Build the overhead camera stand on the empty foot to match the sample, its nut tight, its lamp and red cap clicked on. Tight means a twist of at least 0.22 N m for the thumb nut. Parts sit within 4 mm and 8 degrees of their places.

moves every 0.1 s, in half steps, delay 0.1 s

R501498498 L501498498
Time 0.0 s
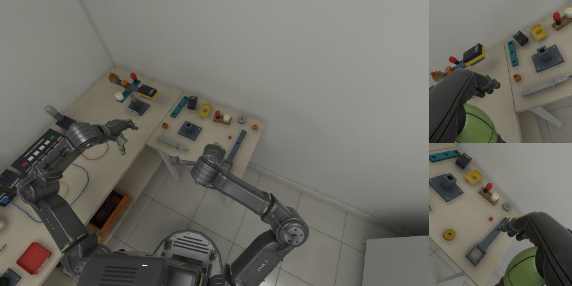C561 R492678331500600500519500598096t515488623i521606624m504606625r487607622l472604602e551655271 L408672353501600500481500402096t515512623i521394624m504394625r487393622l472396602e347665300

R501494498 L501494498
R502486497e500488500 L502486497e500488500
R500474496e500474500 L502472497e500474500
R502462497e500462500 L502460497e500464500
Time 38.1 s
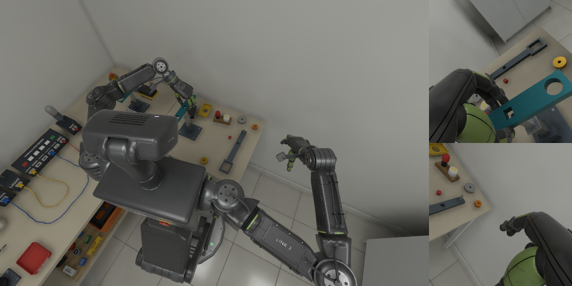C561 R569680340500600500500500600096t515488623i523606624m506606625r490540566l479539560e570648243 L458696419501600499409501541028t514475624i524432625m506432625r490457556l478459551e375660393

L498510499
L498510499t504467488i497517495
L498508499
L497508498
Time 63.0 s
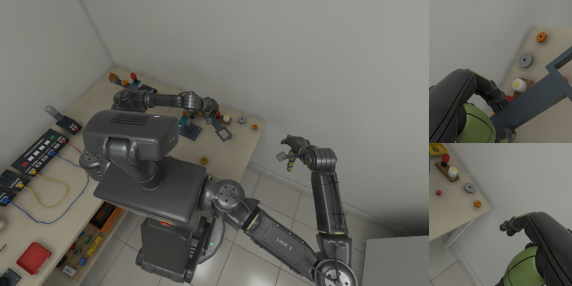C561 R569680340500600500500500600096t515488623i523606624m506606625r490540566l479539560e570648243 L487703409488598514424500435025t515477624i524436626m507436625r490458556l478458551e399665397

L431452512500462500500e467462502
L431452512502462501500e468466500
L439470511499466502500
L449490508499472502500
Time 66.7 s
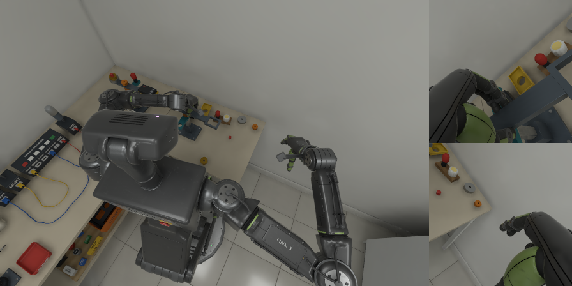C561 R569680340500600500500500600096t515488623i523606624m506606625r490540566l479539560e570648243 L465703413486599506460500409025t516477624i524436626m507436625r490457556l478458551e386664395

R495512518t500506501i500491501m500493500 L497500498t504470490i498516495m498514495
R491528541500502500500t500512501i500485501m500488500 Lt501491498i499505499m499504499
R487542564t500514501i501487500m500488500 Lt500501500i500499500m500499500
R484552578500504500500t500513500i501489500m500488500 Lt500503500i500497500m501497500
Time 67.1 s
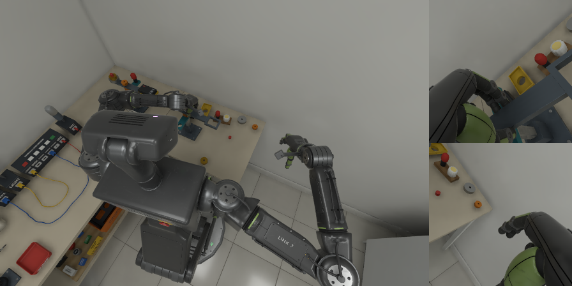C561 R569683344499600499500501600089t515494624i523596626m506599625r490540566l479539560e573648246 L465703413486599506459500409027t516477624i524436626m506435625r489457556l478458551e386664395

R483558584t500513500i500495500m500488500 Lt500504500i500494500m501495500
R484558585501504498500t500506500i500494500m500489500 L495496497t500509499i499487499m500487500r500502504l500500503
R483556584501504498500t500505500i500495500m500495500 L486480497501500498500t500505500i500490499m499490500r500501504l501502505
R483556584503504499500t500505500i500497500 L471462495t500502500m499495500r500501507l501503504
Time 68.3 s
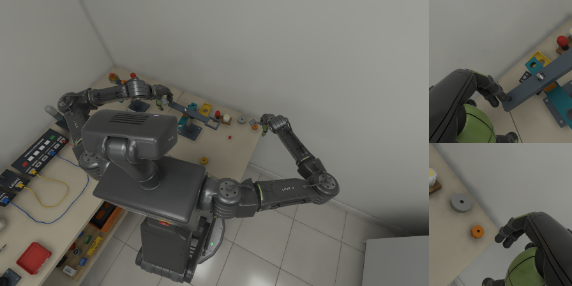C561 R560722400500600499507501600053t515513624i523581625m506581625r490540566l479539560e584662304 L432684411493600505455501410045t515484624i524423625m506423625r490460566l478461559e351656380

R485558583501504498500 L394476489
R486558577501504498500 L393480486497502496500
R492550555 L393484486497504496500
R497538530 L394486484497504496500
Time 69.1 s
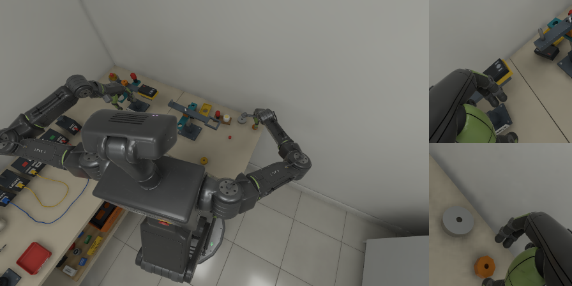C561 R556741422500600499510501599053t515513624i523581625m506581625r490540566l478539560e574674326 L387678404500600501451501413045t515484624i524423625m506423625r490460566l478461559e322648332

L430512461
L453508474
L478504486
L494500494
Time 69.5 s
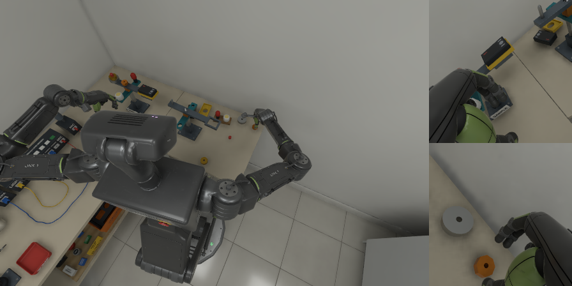C561 R556741422500600499510501599053t515513624i523581625m506581625r490540566l478539560e574674326 L372681396501600501451502413045t515484624i524423625m506423625r490460566l478461559e322647312

hold
hold
hold
hold
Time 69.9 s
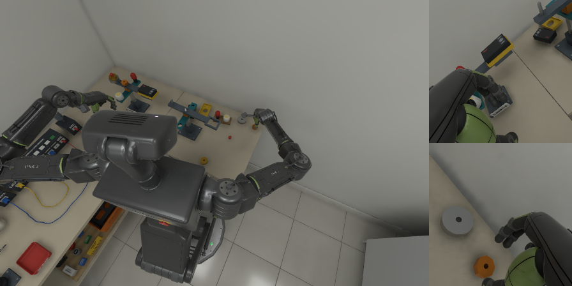C561 R556741422500600499510501599053t515513624i523581625m506581625r490540566l478539560e574674326 L371681396501600501451501413045t515484624i524423625m506423625r490460566l478461559e322647310

R504498497 L502498497
R504498497 L505498496
hold
hold
hold
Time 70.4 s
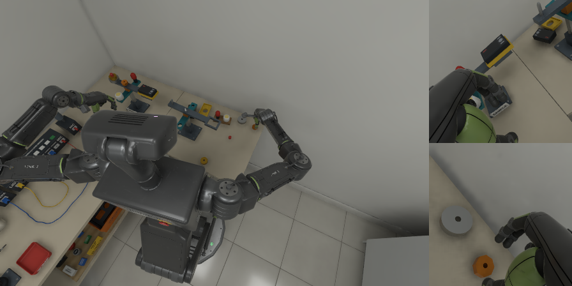C561 R556741422500600499510501599053t515513624i523581625m506581625r490540566l478539560e574674326 L371681395501600501451501413045t515484624i524423625m506423625r490460566l478461559e322647311

R502512497500506500500t500506500i500495500m500495500
R503528495500510500500
R501538494500508500500t500506500i500495500e493514505
R501538498t500504500i500495500m500496500e492510507
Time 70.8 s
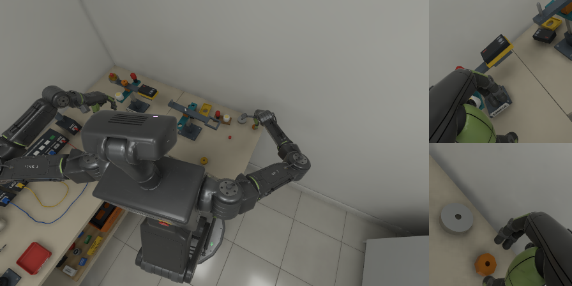C561 R557744421500600499514501599046t515517624i523577625m506577625r490540566l478539560e573676326 L371681395501600501451501413045t515484624i524423625m506423625r490460566l478461559e322647311

R501528498t500503500i500495500m500496500
R501516498t500503500i500495500m500496500
R501506498t500504500i500495500m500496500
Ri500495500m500496500
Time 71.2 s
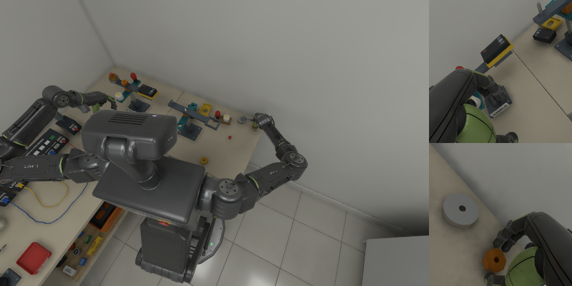C561 R557751421500600499516501599036t515521624i523571625m506573625r490540566l478539560e572677327 L371681395501600501451501413045t515484624i524423625m506423625r490460566l478461559e322647310

Rt500504500i500495500m500496500
Rt500499500i501500500m500496500
Ri500501500m500496500
Rt500507499i499495499m500498500
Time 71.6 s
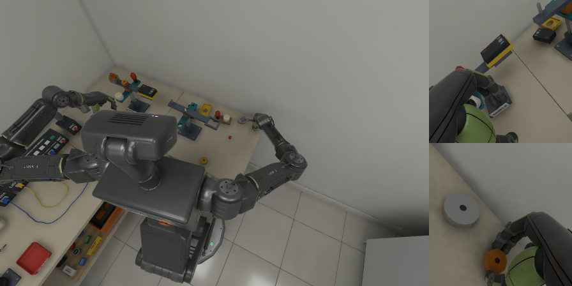C561 R557751421500600499516501599031t515522625i524568626m506568625r490540566l478539560e572678327 L371681395501600501451501413045t515484624i524423625m506423625r490460566l478461559e322647310

Rt501521495i499489497m500494497r500500497l500500498
Rt501523494i499489497m500493497l501500497
R499494497t503526492i498487496m500490496r500500497
R495478497499494502500r500500497l501501497
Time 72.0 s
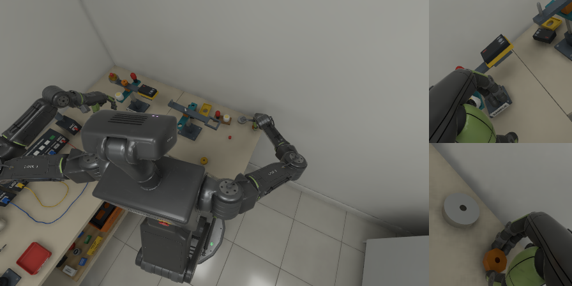C561 R557751421500600499516501599027t514525624i524567625m506567625r490540564l479539558e572678328 L371681395501600501451501413045t515484624i524423625m506423625r490460566l478461559e322647310

R488462498499488502500t504524493i498486496r500500497
R477458496500476500500r500500497l500500498
R464464494500466500500r500500497l500500498
R459468495500462500500
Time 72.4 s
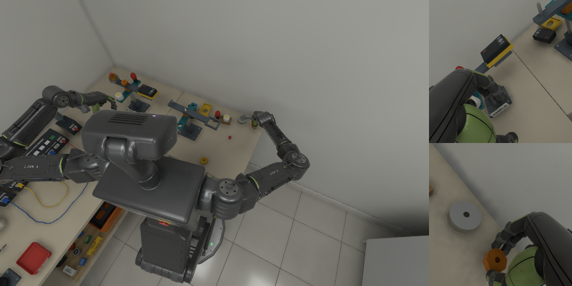C561 R554745421499600499506501600027t514525624i524567625m506567625r490540560l479540555e573675327 L371681395501600501451501413045t515484624i524423625m506423625r490460566l478461559e322647310

R459474495500462500500r500501497l500501498
R459474495500462500500
R459474495501462503500
R459474495501462503500t504524493r499501499l500501499
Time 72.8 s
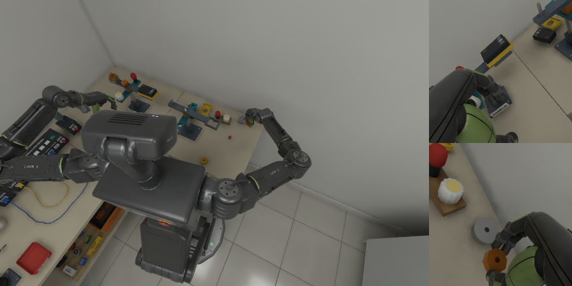C561 R545739421500600499478501597027t514525624i524567625m506567625r491541557l479541552e573672328 L371681395501600501451501413045t515484624i524423625m506423625r490460566l478461559e322647311

R457474494500462500500
R450468495500460500500
R439460494500460500500r500502499
R430454495500462500500e487482527
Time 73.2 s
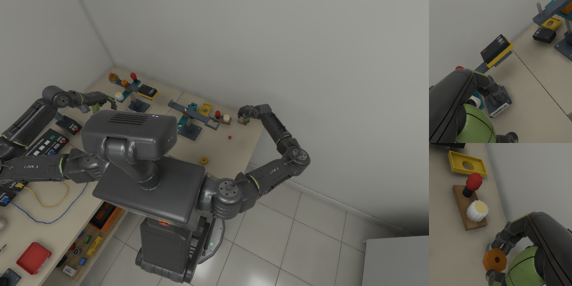C561 R535734420500600499451501587027t515525624i524567625m506567625r490542556l478542551e572671330 L371681395501600501451501413045t515484624i524423625m506423625r490460566l478461559e322647310

R421448494502462501500
R419446493499462502500
R419446493499462502500
R419444493500462500500
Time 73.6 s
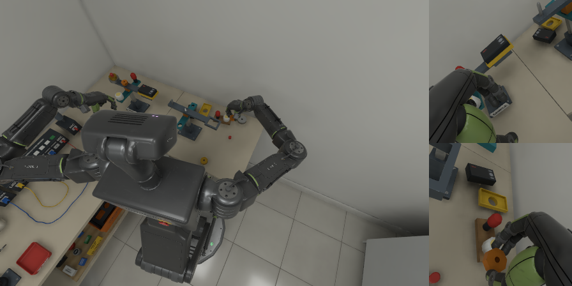C561 R518723419500600499428501569027t515525624i524567626m506567625r490543556l478542551e569668337 L371681395501600501451501413045t515484624i524423625m506423625r490460566l478461559e322647310

R419446493500462500500
R419446493499462502500
R420446492501464503500t505524493e458478545
R420448492501464503500
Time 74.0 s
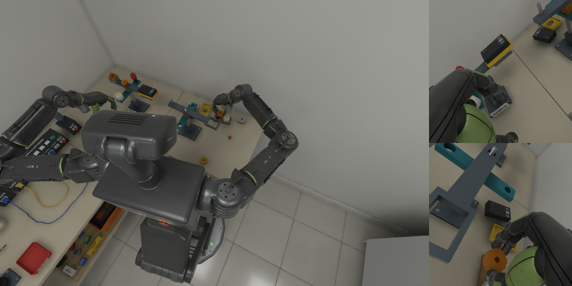C561 R501712418500600498411501546027t515525624i524567626m506567625r490543556l478542551e561665346 L371681395501600501451501413045t515484624i524423625m506423625r490460566l478461559e322647310

R424450492500462500500
R425454490500462500500
R425454490502462501500
R425456490501462503500
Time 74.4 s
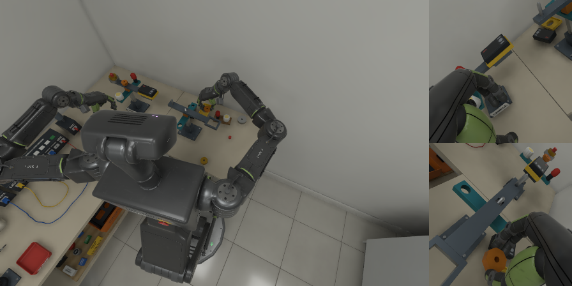C561 R483702417500600499402500519027t516525624i524567626m506566625r490543556l478542551e551661355 L371681395501600501451501413045t515484624i524423625m506423625r490460566l478461559e322647310

R428456489499462502500
R428456489500462500500e426468534
R428458489502464501500
R437476490500468500500
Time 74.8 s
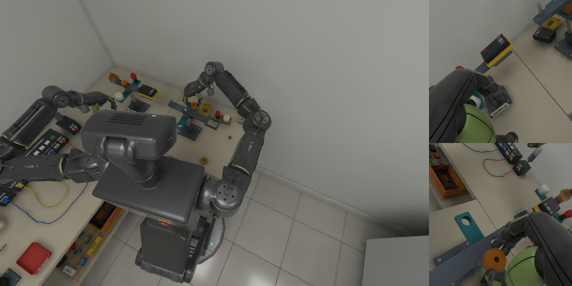C561 R467692416499600498401499490027t516525624i524567626m506566625r490543556l478542551e536656364 L371681395501600501451501413045t515484624i524423625m506423625r490460566l478461559e322647310

R450498490500474500500
R473510494502486501500
R494514499
R503512499500500500500 L504496497
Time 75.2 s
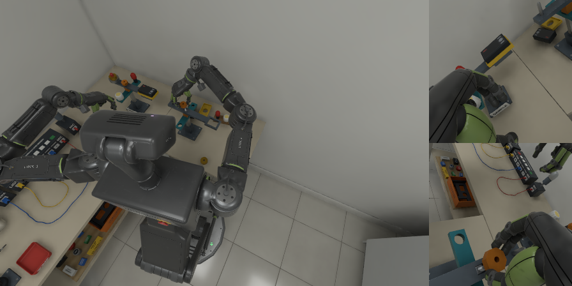C561 R456691415500600499404499471027t516525624i524567626m506566625r490543556l478542551e524655368 L371681395501600501451501413045t515484624i524423625m506423625r490460566l478461559e322647311

R504508497
hold
hold
hold
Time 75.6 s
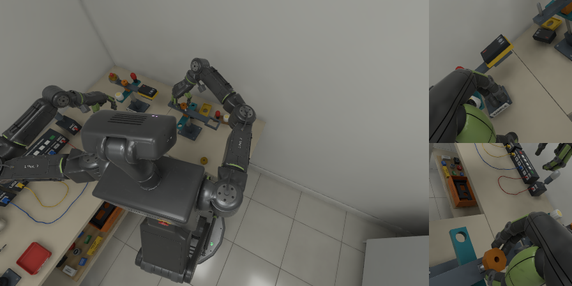C561 R456693415500600499404499471027t516525624i524567626m506566625r490543556l478542551e523656368 L371681395501600501451501413045t515484624i524423625m506423625r490460566l478461559e322647311

Rt502524493
hold
hold
hold
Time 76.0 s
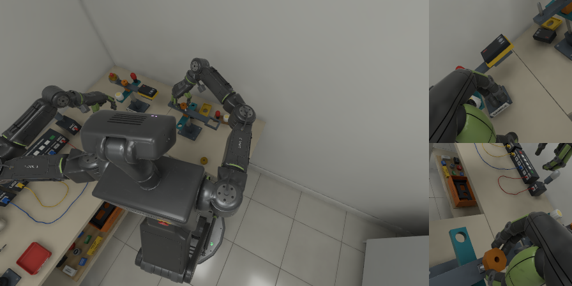C561 R456693415500600499404499471027t516525624i524567626m506566625r490543556l478542551e523656368 L371681395501600501451501413045t515484624i524423625m506423625r490460566l478461559e322647311

hold
R504498497
hold
R502498497
hold
R504498497
R507500499
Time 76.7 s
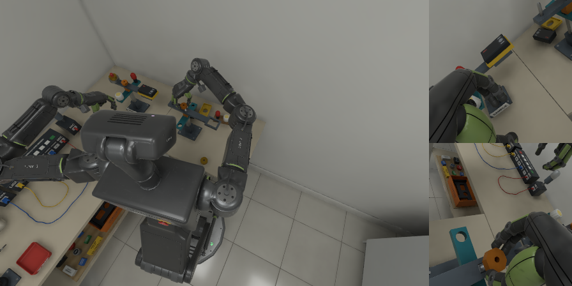C561 R456693415500600499404499471027t515525624i524567626m506566625r490543556l478542551e524656367 L371681395501600501451501413045t515484624i524423625m506423625r490460566l478461559e322647311

R507504499
R505504498
R504504497
R502504497
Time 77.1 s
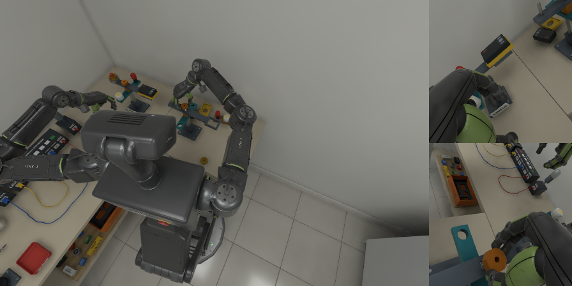C561 R457694415500600498404499471027t515525624i524567626m506566625r490543556l478542551e524656367 L371681395501600501451501413045t515484624i524423625m506423625r490460566l478461559e322647311

R500506496
R501506498
R501508498
R502508497
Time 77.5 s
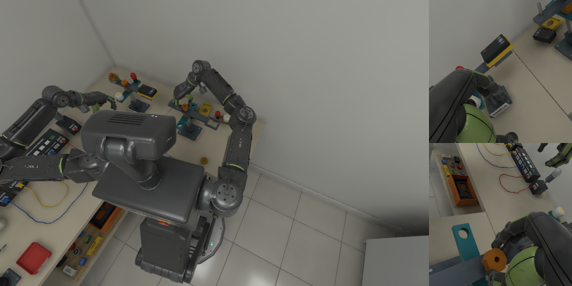C561 R457696415500600498404499472027t515525624i524567626m506566625r490543556l478542551e524657367 L371681395501600501451501413045t515484624i524423625m506423625r490460566l478461559e322647311

R502508497
R502506497
R502506497
R502498497t504527491i497483495m500490496
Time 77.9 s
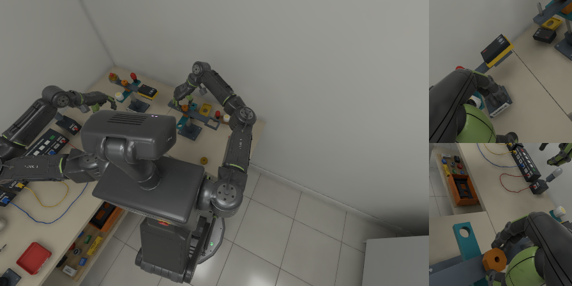C561 R457697415499600499404499471027t515525624i524567626m506566625r490543556l478542551e524658367 L371681395501600501451501413045t515484624i524423625m506423625r490460566l478461559e322647311

hold
hold
hold
hold
hold
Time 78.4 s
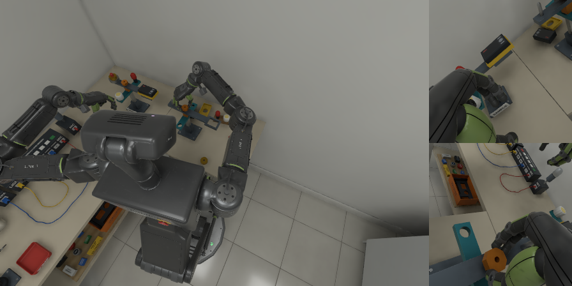C561 R457697415500600498404499471027t516525624i524567626m506566625r490543556l478542551e524658367 L371681395501600501451501413045t515484624i524423625m506423625r490460566l478461559e322647311

Rt502514497i499491498m500495499
Rt500499500i500499500m500499500
Rt500498500i500502500m500502500
Rt500496500i500504500m500504500
Rt500491500i499511500m500511500r500499502l500499502
Ri499510499m500511500r500496503l500499504
Rt500496500i499506499m500506500r500499505l500499503
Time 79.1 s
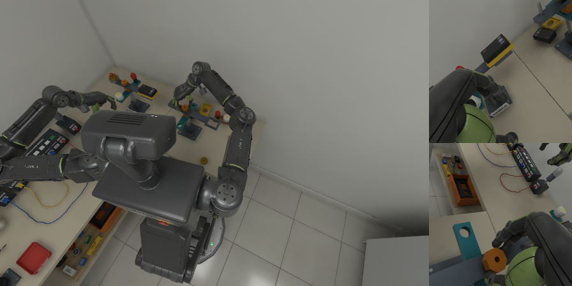C561 R457698415500600498404499471038t515520624i524573626m506572625r490543556l478541552e524659367 L371681395501600501451501413045t515484624i524423625m506423625r490460566l478461559e322647311

Ri500501500r500499503l501499505
R495500488r500501505
R485504473501498498500l501499503
R477506467l500500502
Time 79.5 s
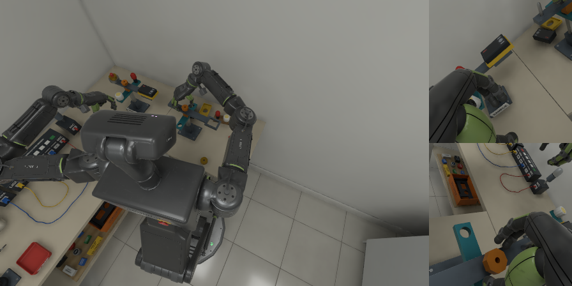C561 R457698414500600499404499471048t515515624i524578626m506578625r490541562l479540557e525659367 L371681395501600501451501413045t515484624i524423625m506423625r490460566l478461559e322647311

R474502469503498499500r500500502
R471498479l500500501
R468498491t499505500r500499501
R469498503499498502500t497508499r500499501e465490510
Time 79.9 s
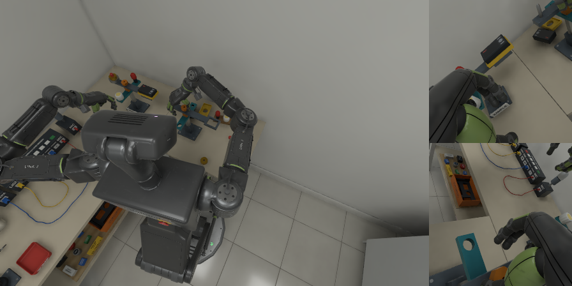C561 R452699409501600500405501470053t517510625i524578626m506578625r490541565l478539559e525660367 L372681395501600501451501413045t515484624i524423625m506423625r490460566l478461559e322647311

R472498517t494510499e463476509
R483496527502498501500t490511499e463474509
R497498535e466476508
R515500534502496501500t485500500e480482503
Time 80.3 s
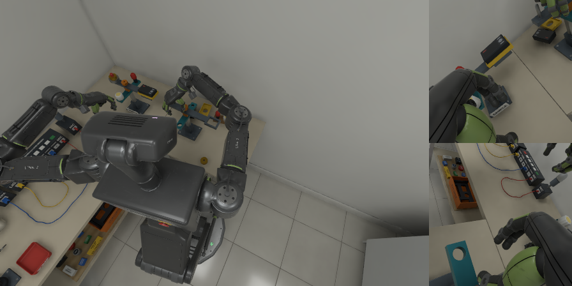C561 R446698411501600499405501470042t524521624i524578626m506578625r490540566l478539560e519657368 L371681395501600501451502413045t515484624i524423625m506423625r490460566l478461559e322647311

R533502528t487493500e495492502
R541500514t492490501e509500500
R541500496500498500500t497487501e525500496
R532498479t502487501
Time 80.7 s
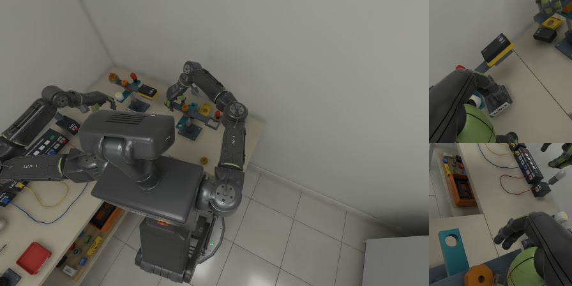C561 R449699416501600500405501468038t507525623i524578626m506578625r490540566l478539560e517654369 L371682396501600501451501413045t515484624i524423625m506423625r490460566l478461559e322647311

R519498467500498500500t507490501
R504498463500498500500t510494501
R489498466t512499501
R477496476500498500500t511505501
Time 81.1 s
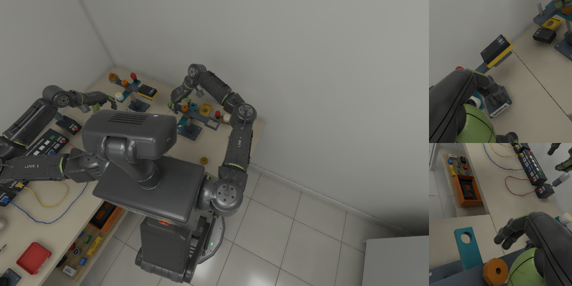C561 R454699411501600500406501467056t507507623i524578626m506578625r490540566l478539560e525655367 L372681396501600501450501413045t515484624i524423625m506423625r490460566l478461559e322647311

R468498487t508509501
R469498501499498502500t504512501
R473498515499498502500t499514500
R484498525t494513500
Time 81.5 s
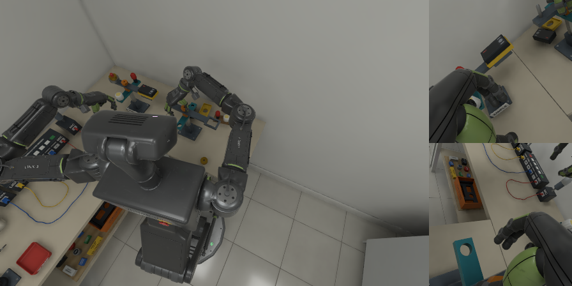C561 R449699409501600499406501466056t524507625i524578626m506578625r490540566l478539560e522655368 L371681395501600501451502413045t515484624i524423625m506423625r490460566l478461559e322647311

R496498532502498501500t489511500
R514500533502496501500t486503500
R528502527t486496500
R540502515500498500500t488489501
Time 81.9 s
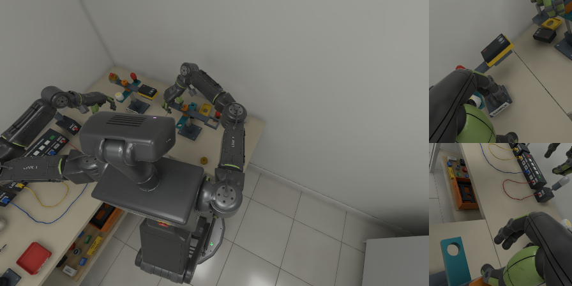C561 R446698413501600499407500464034t522530623i524578626m506578625r490540566l478539560e515655369 L371681395501600501451502413045t515484624i524423625m506423625r490460566l478461559e322647311

R542502498500498500500t492485501
R539502483t498481502
R530500471500498500500t505479502e538500494
R513500464t511483502e528498495
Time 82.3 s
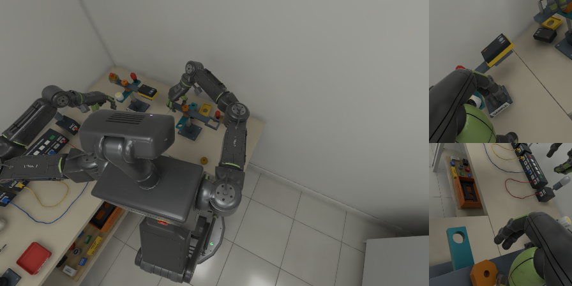C561 R452699415500600500407500463039t500524622i524578626m506578625r490540566l478539560e520655368 L371682396501600501451501413045t515484624i524423625m506423625r490460566l478461559e322647311

R493496464t515493501
R479496472500498500500t513500501
R469498485t510506501
R468498500t505508501
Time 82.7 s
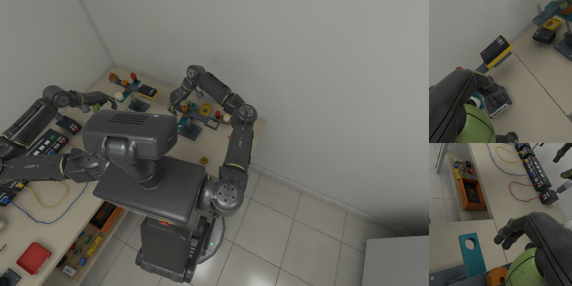C561 R452699408501600500408501462059t515504624i524578626m506578625r490540566l478539560e524655367 L372681395501600501450501413045t515484624i524423625m506423625r490460566l478461559e322647310

R475498516t500510501
R485498523500498500500t495513500
R497498530t489513500
R509500533502496501500t485509500
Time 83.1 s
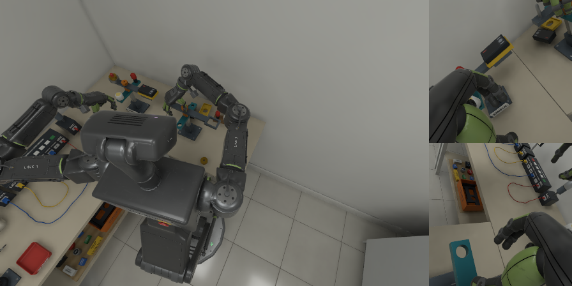C561 R447699410501600499408501461052t531511624i524578626m506578625r490540566l478539560e517655369 L371681395501600501451502413045t515484624i524423625m506423625r490460566l478461559e322647311

R522500531t482502500
R536502522502496501500t481493501
R546504508t483485502
R543504490500498500500t489480502
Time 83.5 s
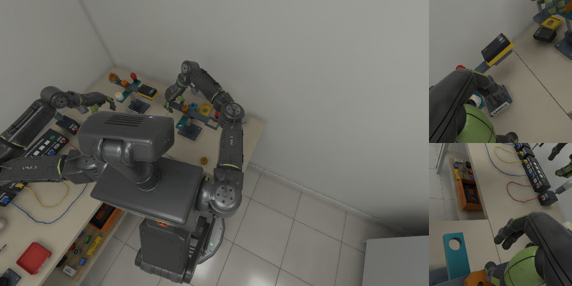C561 R448698414501600500409501459030t517533621i524578626m506578625r490540566l478539560e514654369 L370681395501600501451502413045t515484624i524423625m506423625r490460566l478461559e322647311

R536504477500498500500t496475503e540498495
R524504470t503471504e532500495
R512504470499500497500t511469504
R500504475t518468504
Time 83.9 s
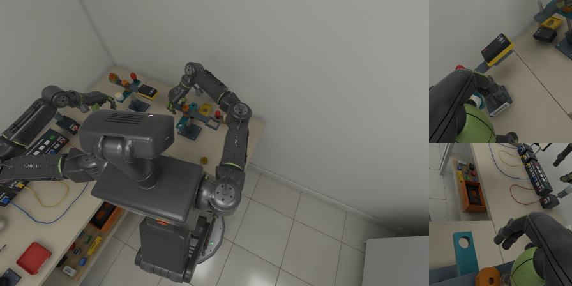C561 R451698411500600500410500457033t495531619i524578626m506578625r490540566l478539560e521654368 L371682396501600501451501413045t515484624i524423625m506423625r490460566l478461559e322647311

R494504483498502499500t525471504
R492504493498502499500t530475504
R493504508t535480503
R500504516t534485502
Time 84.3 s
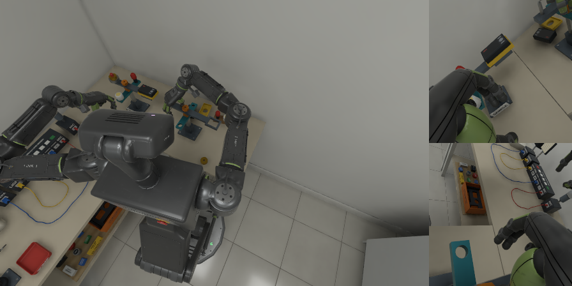C561 R447698409500600501411500455051t495512621i524578626m506578625r490540566l478539560e519655368 L371681396501600501451501413045t515484624i524423625m506423625r490460566l478461559e322647311

R510506524498504499500t532488500
R540506523498502499500t528491499
R580506517t524492499
R589506509t522491499
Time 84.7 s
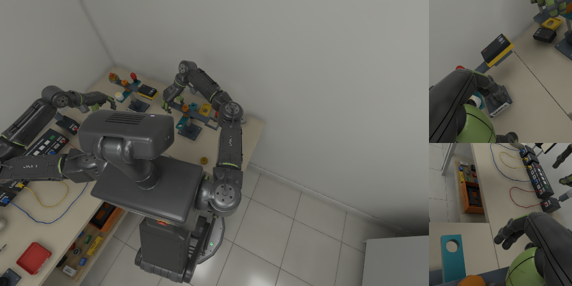C561 R446698414500600501411501454051t511512624i524578626m506578625r490540566l478539560e513654369 L371681395501600501451502413045t515484624i524423625m506423625r490460566l478461559e322647311

R555500496t519497499
Rt492509501
R494498499t484511501
Rt487510501
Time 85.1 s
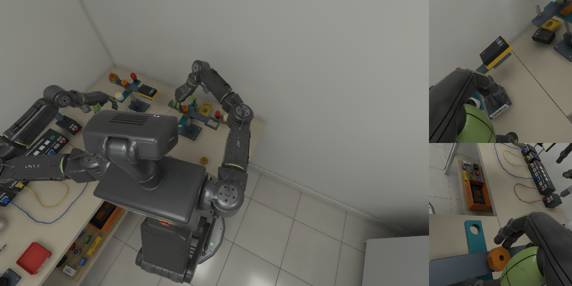C561 R459699414500600500411500455058t531505624i524578626m506578625r490540566l478539560e521655368 L373681395501600501450501413045t515484624i524423625m506423625r490460566l478461559e322647311

Rt492506500
hold
hold
R509496496
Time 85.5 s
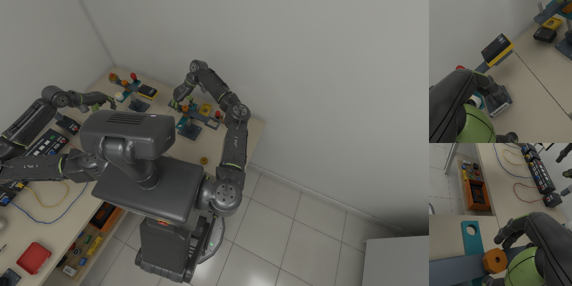C561 R457699415501600500410501455048t516515624i524578626m506578625r490540566l478539560e519655368 L371681396501600501451501413045t515484624i524423625m506423625r490460566l478461559e322647311

Re500492500
hold
hold
hold
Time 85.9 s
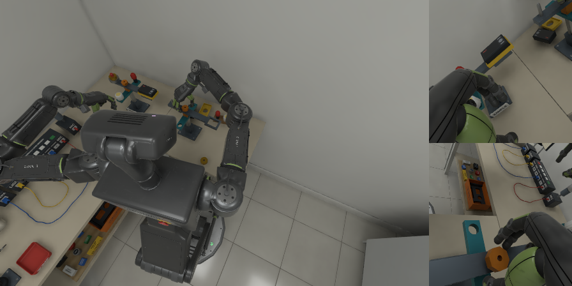C561 R458699415501600500410501456048t515516624i524578626m506578625r490540566l478539560e520654368 L371681395501600501451501413045t515484624i524423625m506423625r490460566l478461559e322647311

R490500481
R478500462
R473498462
R474496469
